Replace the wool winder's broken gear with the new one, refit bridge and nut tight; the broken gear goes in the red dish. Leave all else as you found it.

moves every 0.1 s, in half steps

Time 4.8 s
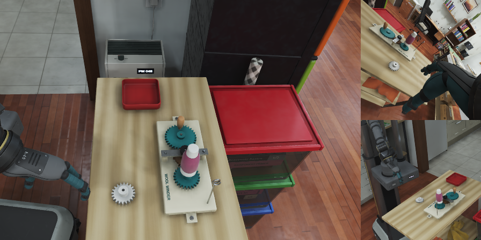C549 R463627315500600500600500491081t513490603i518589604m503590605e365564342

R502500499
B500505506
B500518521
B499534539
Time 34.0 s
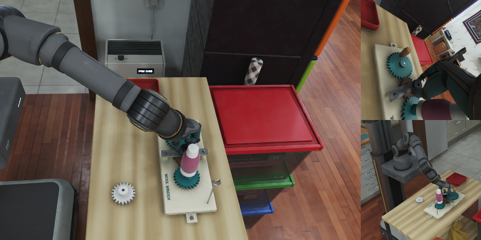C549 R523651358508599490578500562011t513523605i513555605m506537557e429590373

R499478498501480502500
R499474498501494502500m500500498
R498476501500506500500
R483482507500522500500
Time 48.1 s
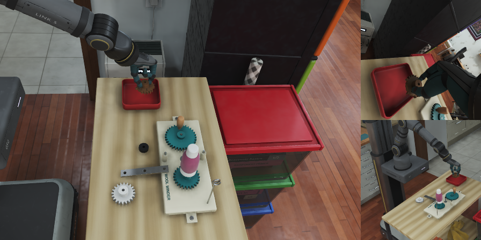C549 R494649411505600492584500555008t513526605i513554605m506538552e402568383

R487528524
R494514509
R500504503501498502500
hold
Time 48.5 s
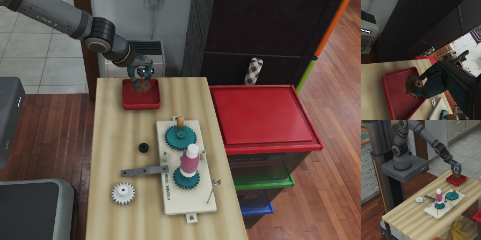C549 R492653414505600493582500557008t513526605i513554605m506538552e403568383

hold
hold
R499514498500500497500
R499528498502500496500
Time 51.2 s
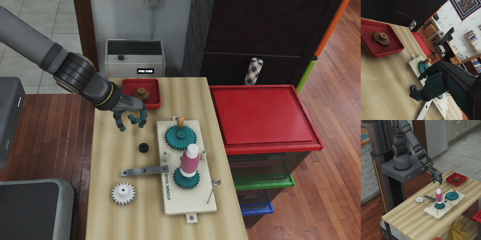C549 R489650368503600492596499528020t513517605i512562606m506537562e396566375

R496504369498528501500
R495508370500528500500
R494514373500526500500
R495520381498524501500
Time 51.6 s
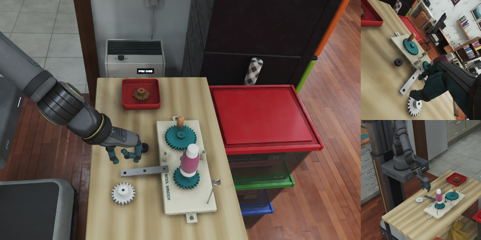C549 R488651347502600492599499513020t513517605i512562606m506537562e399567370

R496528410498518501500
R499530442498512501500
R499522471
R501510487500504500500
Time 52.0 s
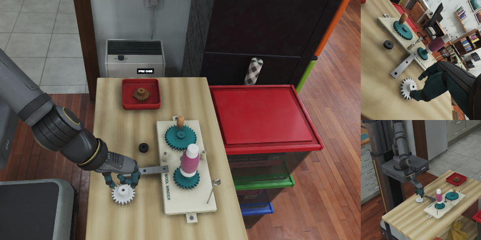C549 R488657334500600491600500504020t513517605i512562606m506537562e403569366

hold
hold
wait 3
R500500503
hold
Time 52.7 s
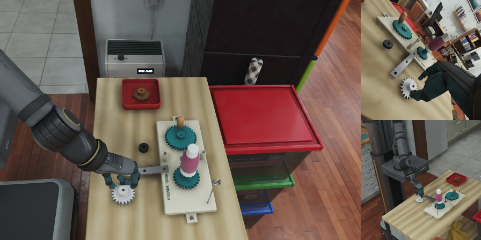C549 R488657334500600492600500504020t513517605i512562606m506537562e403569366

hold
hold
R500510497
R500520497
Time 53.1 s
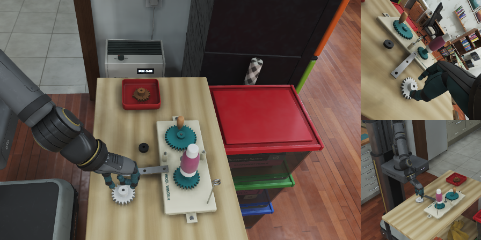C549 R488658334500600491600500504020t513517605i512562606m506537562e403569366

R500528497
R499524498
R500516500
R500508500
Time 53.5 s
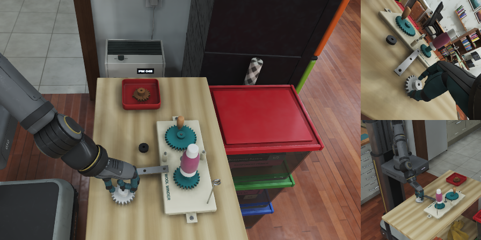C549 R487661334500600492600500504020t513517605i512562606m506537562e404570364

hold
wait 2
R502500499t500506500i500494500
R502500496
Rt500506500i500493500
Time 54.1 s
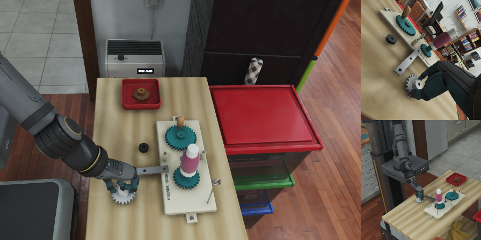C549 R487662334500600492600500504017t513519605i512560606m506537562e405571364

Rt500505500i501493500
Rt500505500i501493500
Rt500501499i500497499
Rt500505498i500494498m500500499
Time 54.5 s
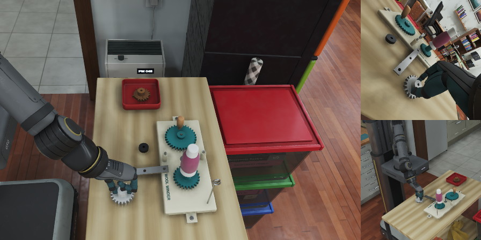C549 R488662333500600492600500504010t513523605i513554606m506537562e405571364

Rt500510497i501490497m500500497
Rt501512497i502489497
R502498499m500500497
R502490499t502512497m500500497
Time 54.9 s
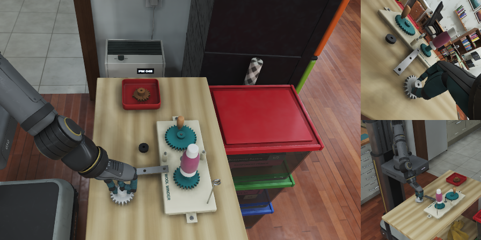C549 R488662333500600492600500504008t512524604i513552606m506537560e405571364

R501478502
R502454503m500500497
R507434510500498500500
R519418528497490500500
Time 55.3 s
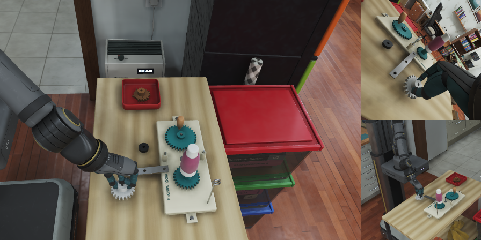C549 R488655334500600491600500504008t513524604i513553606m506537556e402569366

R537418553497482500500i501489496m500500498
R555440576497474500500
R571468587497472500500
R587490583m500501498
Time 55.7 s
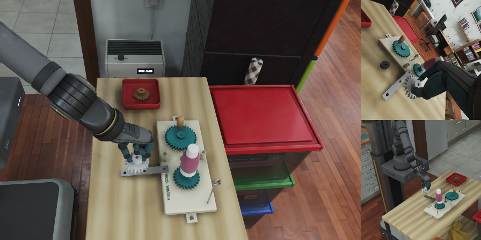C549 R497643346502599490598500518008t513524604i513552605m506537554e403569370

R602498573499494498500
R610504553502510499500e580548527
R607510535503520498500
R583518518503522498500
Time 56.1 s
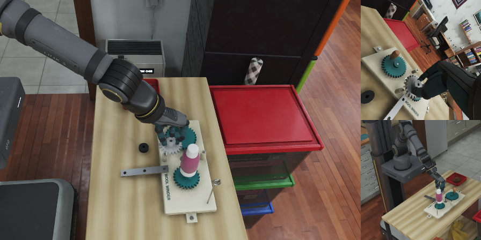C549 R516644357502600490599500516009t513524604i513552605m506538553e417577374

R553522509500516497500
R526518502
R512508499
hold
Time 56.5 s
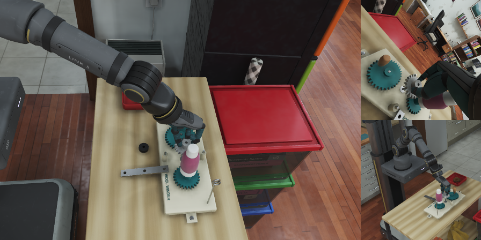C549 R523647358502600490600499509009t513524604i513552605m506538553e423582376

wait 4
R499500498
hold
hold
hold
R500502500500512500500
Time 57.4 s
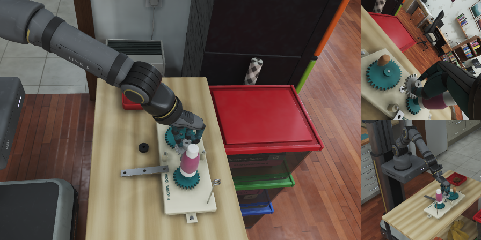C549 R523647358502599490600499509009t513524604i513552605m506538553e423582376

R500506500500522500500
R500514500500520500500
R500520500
R499528498
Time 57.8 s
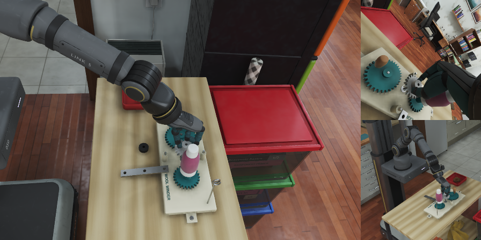C549 R523649358501600490600499498009t513524604i513552605m506538553e423582379

R500532500
R500532497
R500528500
R499520498
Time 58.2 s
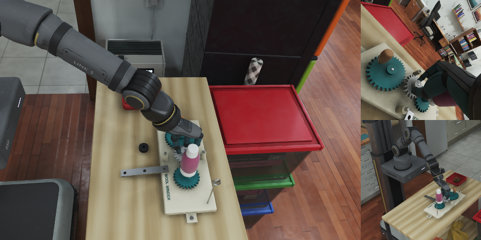C549 R523655358501599490600499498009t513524604i513552605m506538553e424584378

R500516500
R502512499
R500512500
R500508500
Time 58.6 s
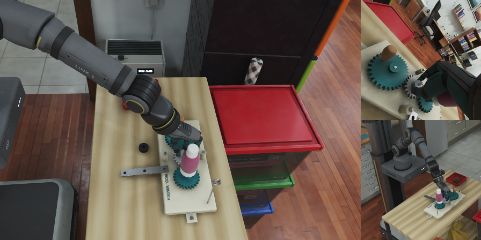C549 R523657358501599490600499498009t513524604i513552605m506538553e425584378

hold
hold
hold
Rt501506499i501495499
Rt499500500i500499500
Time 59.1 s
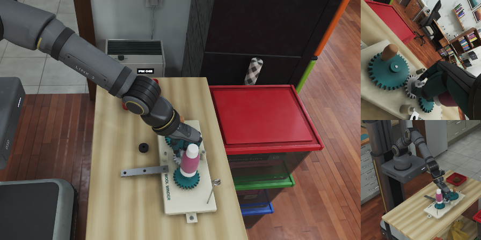C549 R523658358501599490600499498009t513524605i513553605m506538553e425584378

Rt500499500i500501500
R500498500t500498500i500501500
R500488500t500498500i500502500
R499474498500502500500t500497500i500503500
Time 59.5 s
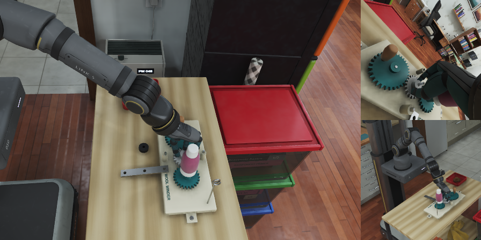C549 R523658358501599490600499498012t513522605i513555606m506538553e425584378

R493454497504508499500t500495500i500506500m500498503
R484440494509520496500t500497500m500498506
R466440490520542491500m500498506
R448454485530564487500m499500505
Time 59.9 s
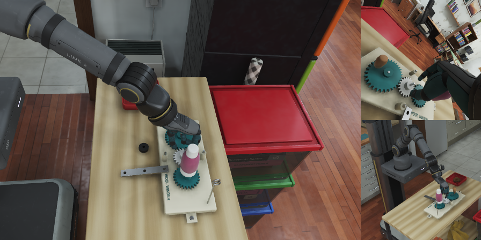C549 R521650357502600494599497490017t512518605i513560606m506536557e420580380

R437474483539580483500m499501504
R433490481541586479500
R435506480542586473500m500500502
R438518477540586467500
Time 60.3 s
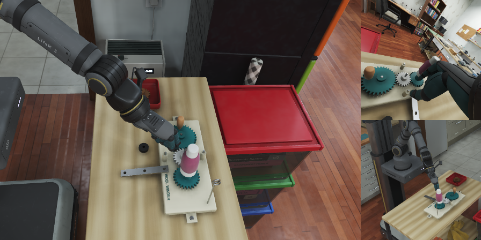C549 R509645355520597516578494437018t512518605i513561606m505537561e410572387

R445530477536584458500m500500501
R452538477532584451500
R461546479527580447500
R466550480522574451500
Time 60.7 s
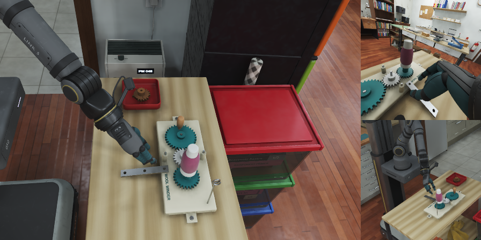C549 R501651351555582516534496406018t512518605i513561606m505537562e406574400

R476550483514556461500
R485544489507536475500
R493530493504518488500
R498516497
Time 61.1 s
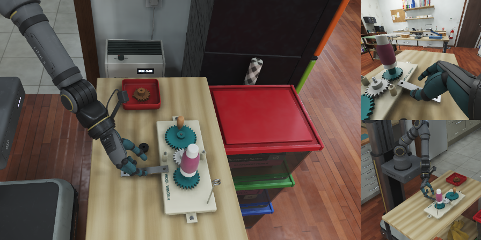C549 R498658348572569504507499400018t512518605i513561606m505537562e410582411

hold
hold
hold
R499510498
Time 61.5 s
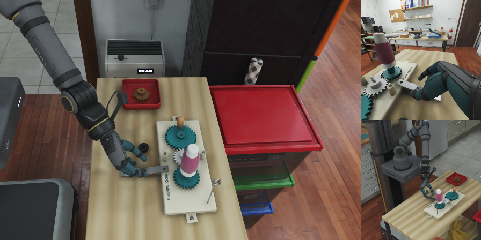C549 R498659348573568503506499400018t512518605i513561606m505537562e411583411

R499520498497500500500
R499528498
R500526500
R502518499
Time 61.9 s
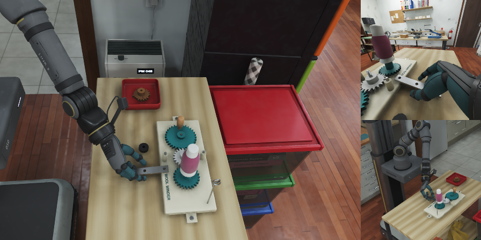C549 R498663348573568503506498400018t512518605i513561606m505537562e413585411

hold
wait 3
R502498499t500503500i500496500
R502494499497498500500t500506500i500494500
Ri500494500
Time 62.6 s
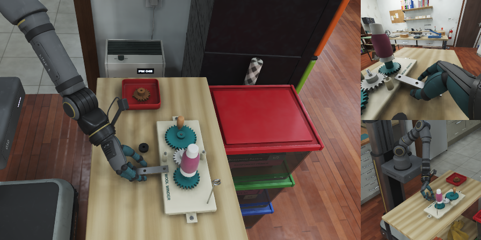C549 R498664348573568503506497400014t513521605i513558606m505537562e414585411

Rt500505500i500493500
Rt499505500i500493500
Rt499505500i500493500
Rt500502499i501496499
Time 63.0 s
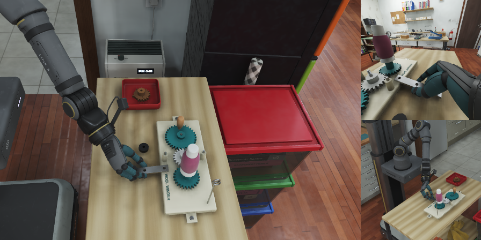C549 R498664348573568502506497400007t513525605i513553606m505537562e413585411

Rt501507498i502491497m500500499
Rt501512496i502487495m500500497
Rt501515495i502486494
R500494500t501516495i502486495m500500497
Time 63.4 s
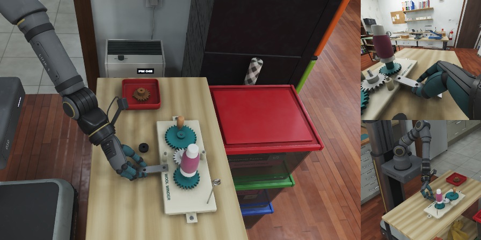C549 R498664348573568502507497400006t513525605i513551605m505537560e413585411

R500486500501500502500m500500497
R500468500501500504500t502515495
R502450503499500508500m500500497
R512434514497498517500
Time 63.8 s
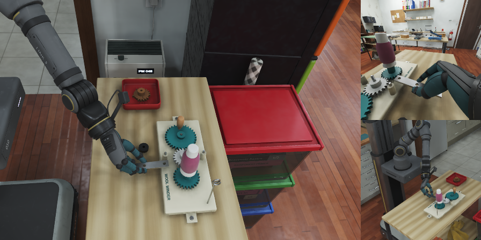C549 R498658348571571502507497400006t513526604i513551606m505537556e411584413

R528430527496498525500
R555446537495498521500t502514496i503485495m500500498
R576468540
R592488531
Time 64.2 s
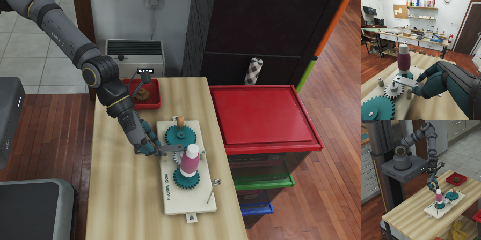C549 R508649355562578501508495400006t513526604i514551606m505537554e411595423

R593496521m500501498
R575506513
R551512506
R527510501
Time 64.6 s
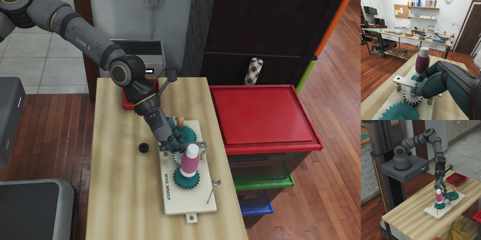C549 R521650358562578501508495400006t513526605i515551606m505538553e420604421

R512506499
hold
hold
Rt503515495
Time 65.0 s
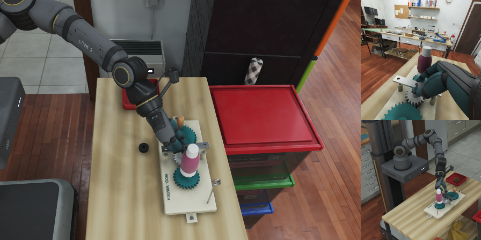C549 R522651358562578501508495400006t513526605i515551606m505538553e421605421

hold
hold
R500502497504506502500
R500504497508512504500e510522500
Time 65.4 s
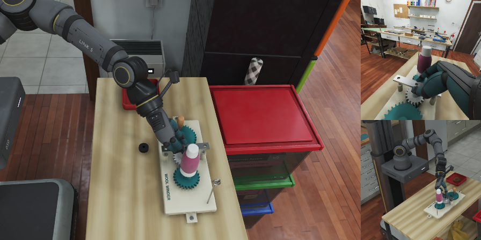C549 R522651358562578501506496400006t514526604i515551606m505538553e421605421

R500506497507512503500
R499506498
R499508498
R499510498
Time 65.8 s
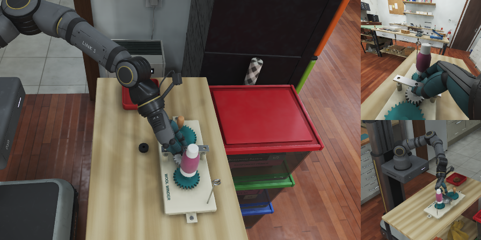C549 R522652357561579500502499400006t514526604i515551606m505538553e422609421

R500512497
R502514499
R500514500
R500512500
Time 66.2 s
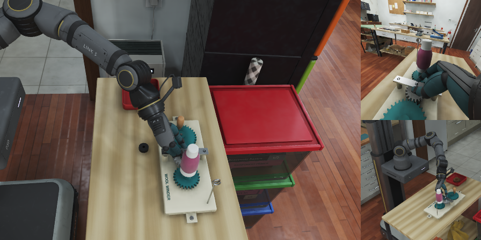C549 R522655357561579500502499400006t514526604i515551606m505538553e422610421

R499508498
Rt503514496
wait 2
Rt501507498i500492498
Rt499500500i499500500
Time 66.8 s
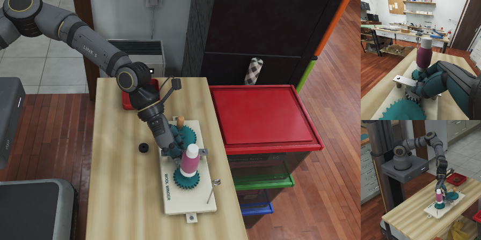C549 R522656357561579500502498400006t514526605i514551606m505538553e422610421

R501500502t500499500i500501500
R500498503t500498500i500501500
R500492503t500498500i500502500
R497482502501498502500t500497500i500502500
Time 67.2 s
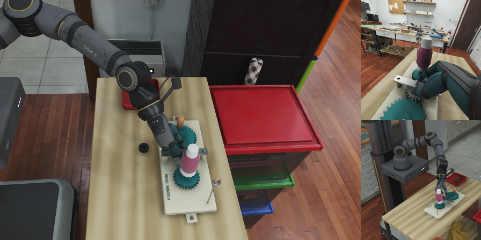C549 R522655358561579500502498400010t514524605i514554607m505538553e422610422

R483470504499484508500t500493500i500508499m500499504
R466460504495468518500t500495500m500498506
R450460505490446534500t499497500i499505499m500498506
R442470508481430550500i499501500m500500505
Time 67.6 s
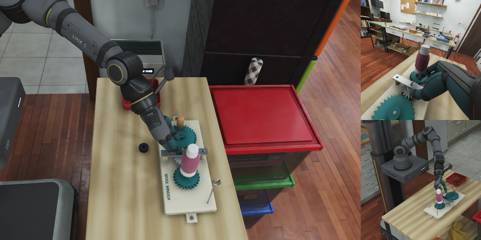C549 R516649359552585508520497402018t513518605i514561606m505536558e417597419

R443484513472418558500i499499500m500501504
R447496515466412560500
R453508516464406550500m500500502
R457518518464402540500
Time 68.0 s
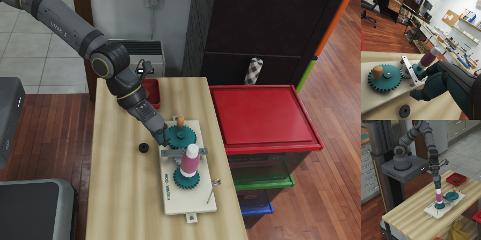C549 R505649362514599507569496428018t513518605i513561606m505537562e411581408

R459530519466400528500
R465538520470402521500
R474540515479424512500
R484538509487452506500
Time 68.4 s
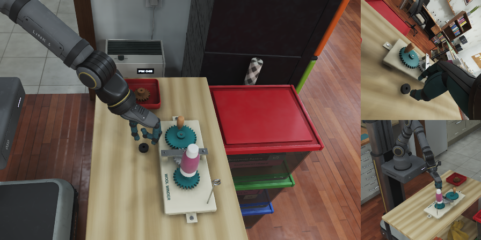C549 R498655365499600491598499481018t513518605i513561606m505536562e406572393

R493528505492476503500
R498516501
hold
hold
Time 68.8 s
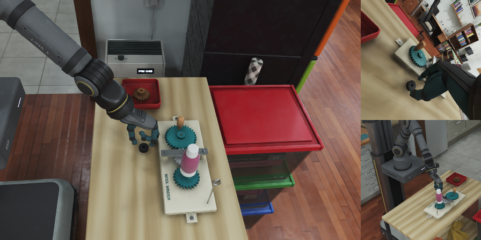C549 R497659366499599487600500491018t513518605i513561606m505536562e407571390

hold
R500510500t500498500i500502500
R500520500t500497500
R500526500i500502500
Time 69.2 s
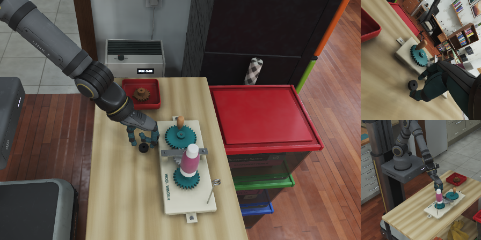C549 R497661366499599487600500491020t512516605i513562606m505536562e407572390

R499524498
R500516500
hold
hold
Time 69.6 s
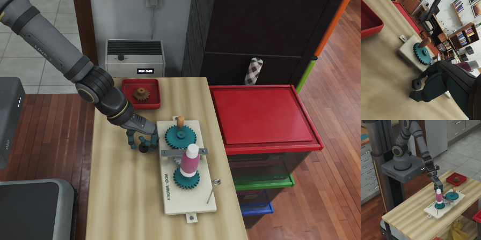C549 R497664366499599487600500491022t512515605i513563606m505536562e409572389

R502500499
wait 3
Rt500506500i500494500
R502500499
Rt500506500i500494500
Rt500506500i500494500
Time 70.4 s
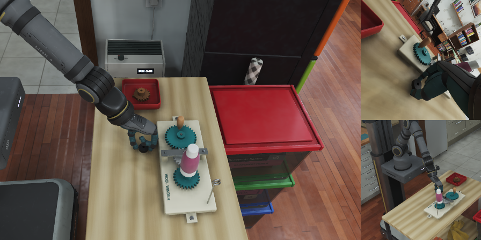C549 R497664366499599487600500491015t513520605i513558606m505536562e409573389

Rt500505500i500494500
Rt500501499i500497499
Rt501505498i501494498m500500499
Rt501509497i501490497m500500497
